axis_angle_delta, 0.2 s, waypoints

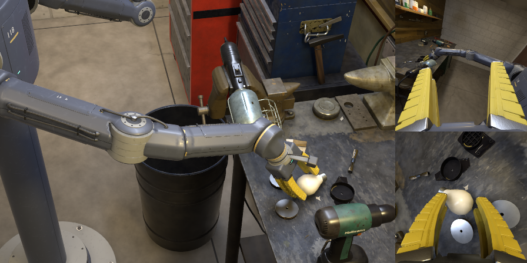R 919 -175 41, 57 13 -81, -38 -83 -40, 60. L 373 251 467, 41 -91 -7, -82 -40 41, 110. Camera 722 -1293 1279, -7 72 -69, 99 11 2

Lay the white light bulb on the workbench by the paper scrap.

right position: -0.1 0.0 0.0; rotation: -0.68 0.73 0.01 0.2; gripper: 6.2
